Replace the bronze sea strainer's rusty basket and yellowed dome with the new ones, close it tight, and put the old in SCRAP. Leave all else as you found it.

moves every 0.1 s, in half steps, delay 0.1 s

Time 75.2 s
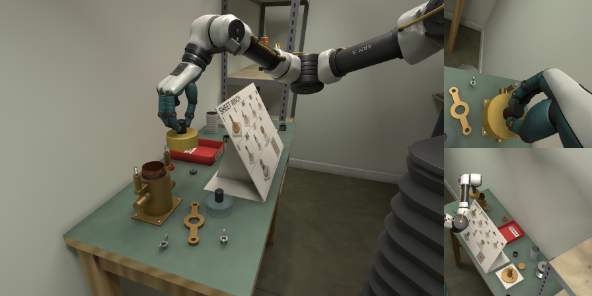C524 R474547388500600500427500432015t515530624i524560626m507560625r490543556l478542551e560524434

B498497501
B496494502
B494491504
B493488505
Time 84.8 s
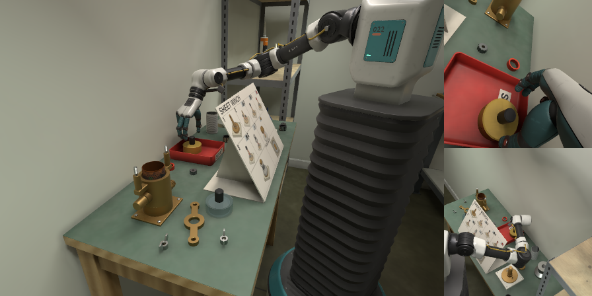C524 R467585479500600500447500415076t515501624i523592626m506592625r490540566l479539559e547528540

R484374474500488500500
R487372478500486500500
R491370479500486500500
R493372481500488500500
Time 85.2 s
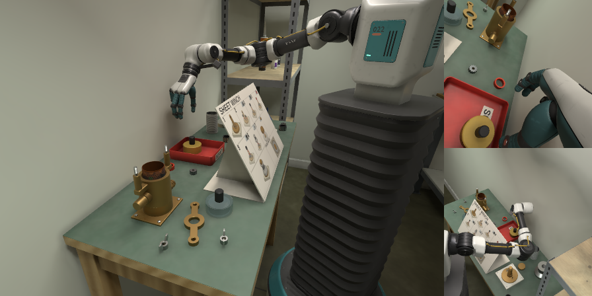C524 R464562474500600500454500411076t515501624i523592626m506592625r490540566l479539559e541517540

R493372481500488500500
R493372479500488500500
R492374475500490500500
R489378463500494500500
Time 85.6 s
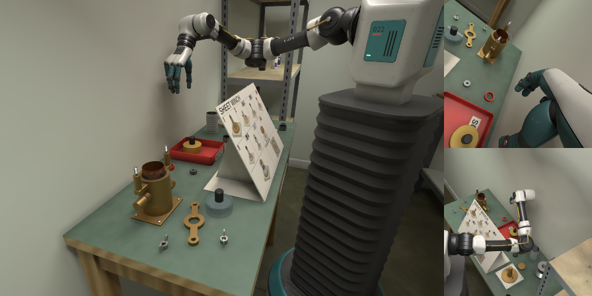C524 R462538471500600500462500408076t515501624i523592626m506592625r490540566l479539559e535516534

R483386448
R476402427500504500500
R471424407502512500500
R467454392502518500500
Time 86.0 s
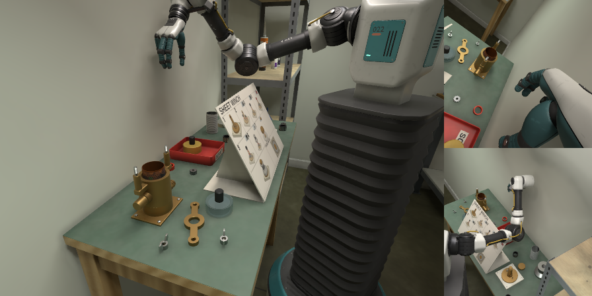C524 R458518460500600499462499408076t515501624i523592626m506592625r490540566l479539559e523521510

R467482381502524500500
R469510379500530500500
R471530381500536502500
R478548386500538502500
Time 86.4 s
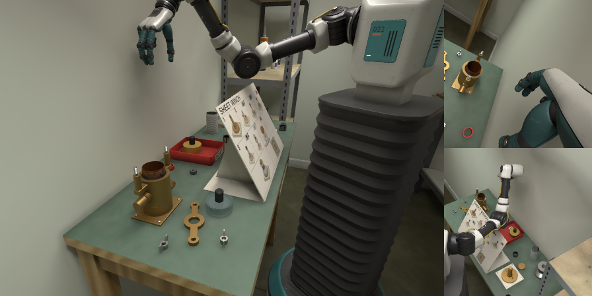C524 R452516438501600499447500415076t515501624i523592626m506592625r490540566l479539559e519519479

R485560391502540502500
R492572398502542502500
R501582403500544502500
R508588412500544502500
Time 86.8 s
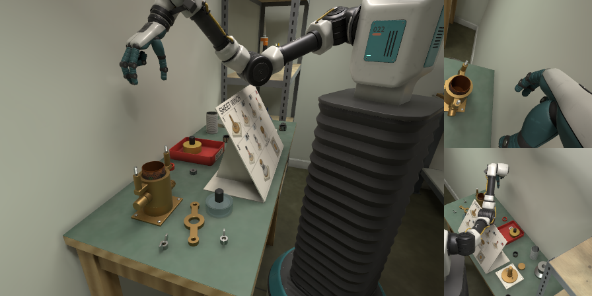C524 R448527418501600500427501431076t515501624i523592626m506592625r490540566l479539559e525523459

R515592417500544502500
R517590423500544502500
R522592426500544502500
R524590426500542502500
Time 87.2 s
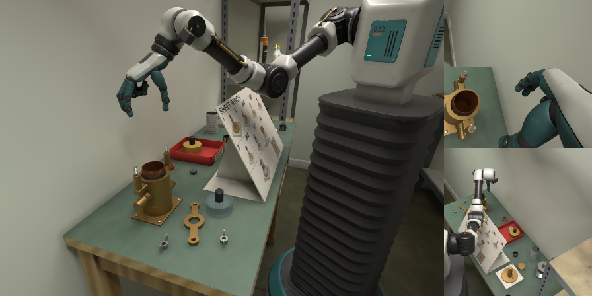C524 R450542404501600500412500452076t515501624i523592626m506592625r490540566l479539559e535530446

R524592426500542502500
R521582434500536502500
R515572451500528500500
R510548472500516500500
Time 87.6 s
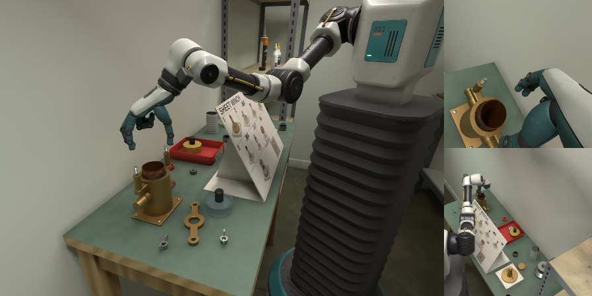C524 R454562389500600500402500479076t515501624i523592626m506592625r490540566l479539559e544533436

hold
R504502497500502502500
hold
hold
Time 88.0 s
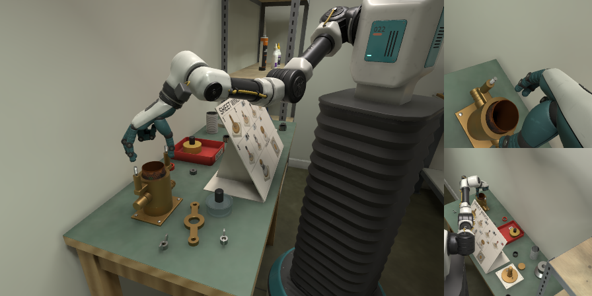C524 R455567387500600500401500484076t515501624i523592626m506592625r490540566l479539559e545532434

hold
hold
hold
R502494502
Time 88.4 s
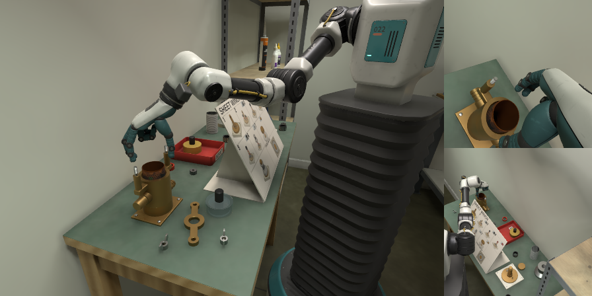C524 R455567387500600500401500484076t515501624i523592626m506592625r490540566l479539559e545532434

hold
hold
R504496501
hold
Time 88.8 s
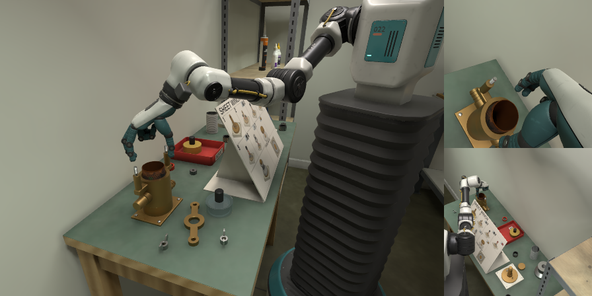C524 R455566387500600500401500484076t515501624i523592626m506592625r490540566l479539559e545532434

R504500501
R504518499
R504536499
R504548499
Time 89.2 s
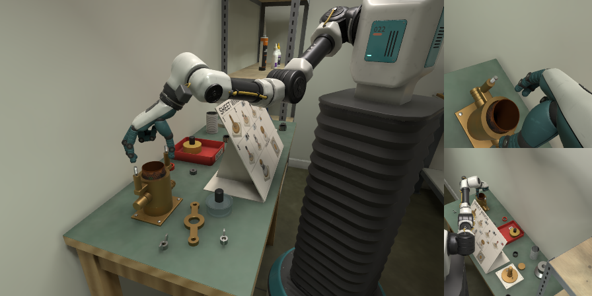C524 R455569387500600500401500484076t515501624i523592626m506592625r490540566l479539559e545533434

R502542500
R502526500
hold
hold
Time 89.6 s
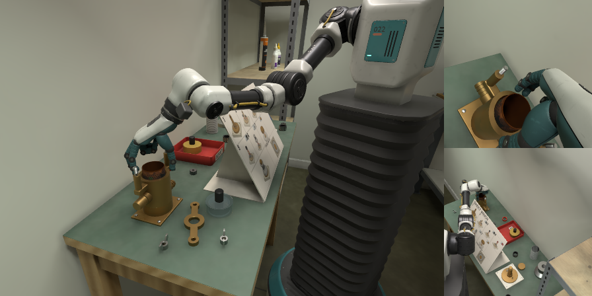C524 R455576387500600500401500484076t515501624i523592626m506592625r490540566l479539559e546534435

hold
R504496501
Rt500505500i501496500m500495500
hold
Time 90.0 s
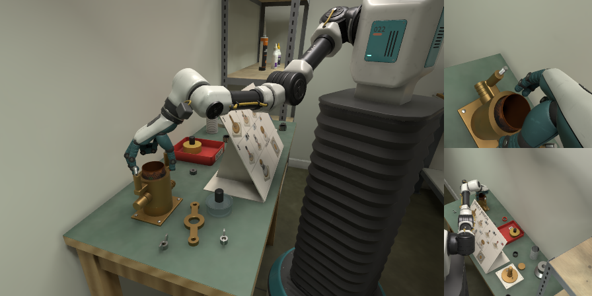C524 R455576387500600500401500484075t515501624i523592626m506592625r490540566l479539559e546534435

Ri500496500m500495500
Rt500505500i500496500m501495500
Ri500496500m501495500
Rt500504500i500496500m500495500
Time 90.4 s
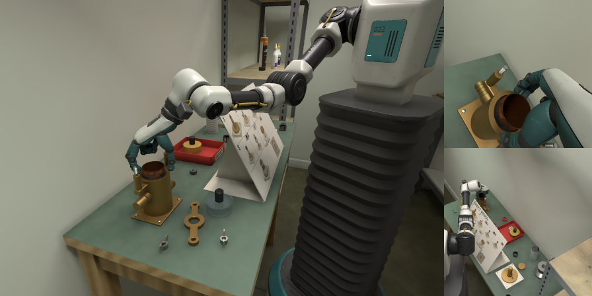C524 R455576387500600500401500484063t515507624i524586626m506585625r490540566l479539559e546534435

Rt500504500i500496500m500495500
Rt500504500i500496500m500495500
Rt500504500i500495500m500495500
Rt500504500i500495500m499500500
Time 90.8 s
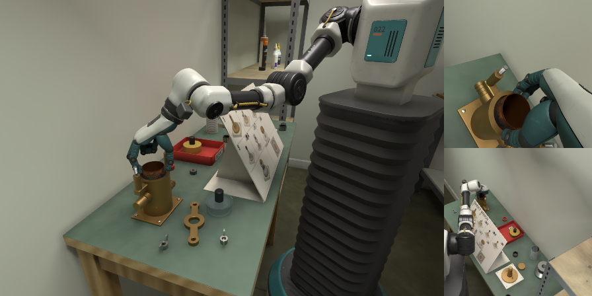C524 R455576387500600500401500484054t515512624i524581626m506580625r490540566l479539559e546534435

Rt500504500i500495500m500501500
Rt501506499i500497499m500496499
Rt501519497i499491498m500489497r500500498l500501498
Rt503531493i498484497m500483496r500500497l501500497
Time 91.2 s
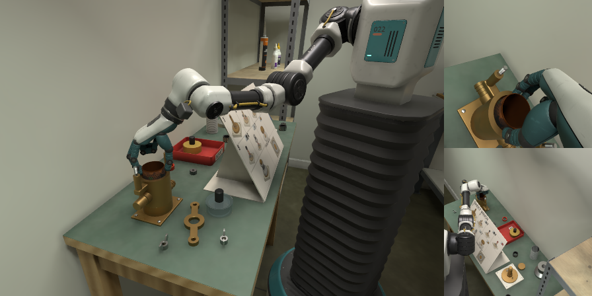C524 R455576387500600500401500484050t515514624i524580625m506580625r490540566l479539559e546534435

Rt503533491i498482497m500483495
R504492499t503534491i498481497m500482495r500500497l501501497
R504486499t503534491r500500497l501500498
R504468499m499482495l500500498
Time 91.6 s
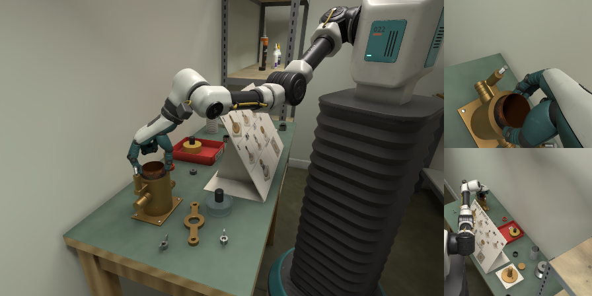C524 R455576387500600500401500484048t515516624i524579625m506578625r490540562l479539556e546534435

R504446499r500500497l500500498
R504428499
R504422499r500501497l500501498
R504418499
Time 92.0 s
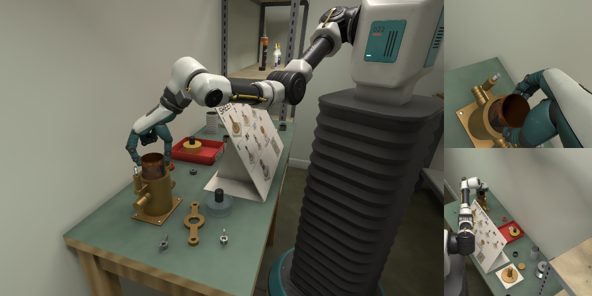C524 R455570387500600500401500484048t515515624i524578625m506578625r490540559l479540554e546534435

R502420500
R502420500t503535490r499501499l500501499
R502422502500498500500
R500418512500492500500
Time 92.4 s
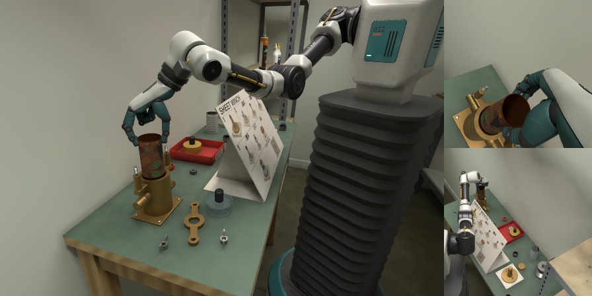C524 R455556387500600500401500484048t515515624i524578625m506577625r490541557l479541552e544529433

R496426529502484498500r500501499l500501499
R489420548502472498500
R485422565500464500500
R483422577500458500500
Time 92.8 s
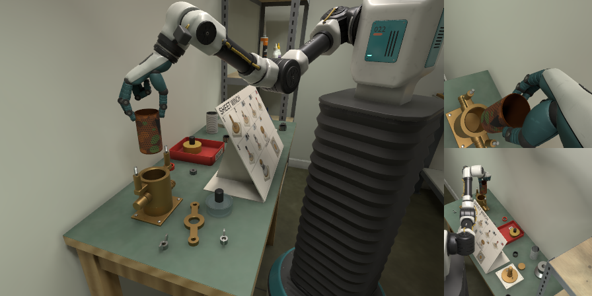C524 R453540393500600500404500472047t515515624i524578625m506577625r490542556l478542551e540525434

R485432583500456500500
R488436585500456500500
R492442588500458500500
R497446593500458500500
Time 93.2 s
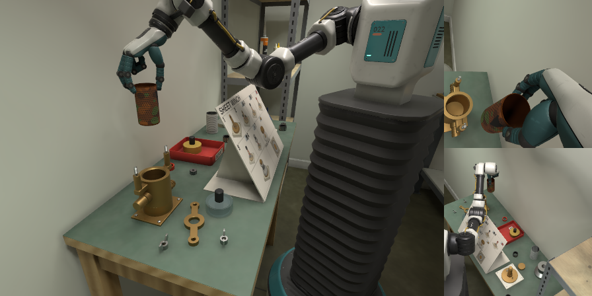C524 R449527409500600500416500446047t515515624i524578625m506577625r490542556l478542551e531524445

R502448601500456500500
R509450608500456500500
R516454613500458498500
R525460618500460498500
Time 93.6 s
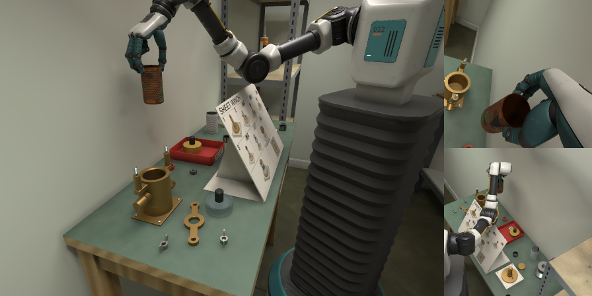C524 R449519425499600500432500427047t515515624i524578625m506578625r490542556l478542551e523521462

R533470619500460498500
R542486615498458500500
R550504612498458498500
R558534599500458498500
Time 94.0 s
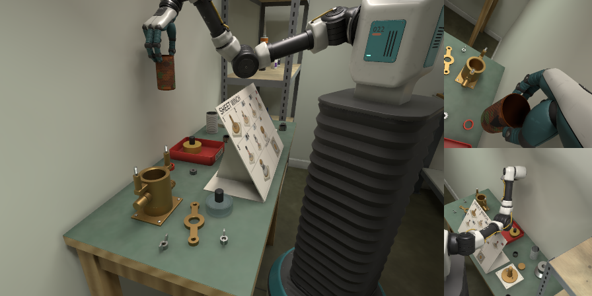C524 R455514450499600500457500410047t515515624i524578625m506577625r490542556l478542551e519520486

R562558582500460498500
R565582558500462498500
R562598538500466498500t502535490r500501500
R559610520500468498500
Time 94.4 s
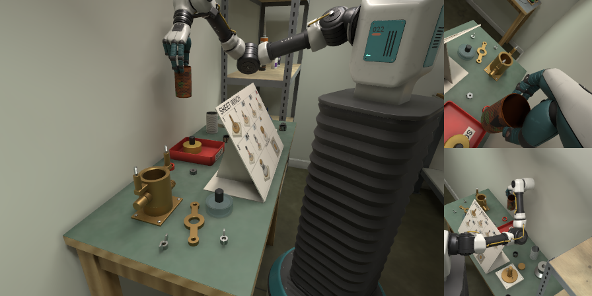C524 R466526465499600501483500402047t515515624i524578625m506577625r490542556l478542551e526520518

R554612511498472498500
R551614505498474498500
R549616503500476498500
R549616503500476498500
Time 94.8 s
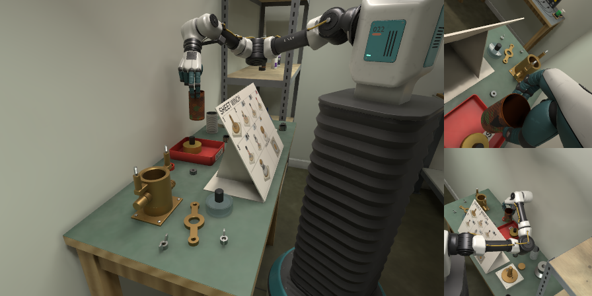C524 R476548467500600500502500400047t515515624i524578625m506578625r490543556l478542551e536515536

R547610506500476500500
R539590507498480500500
R529570506500486500500
R515538504500492500500
